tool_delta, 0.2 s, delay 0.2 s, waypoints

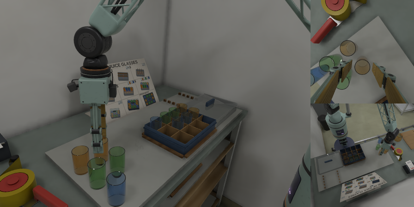R -174 419 604, 0 100 0, -9 0 100, 76. Camera 1363, 2 40 91, 100 -5 0

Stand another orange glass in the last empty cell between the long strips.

R500500499500500500466
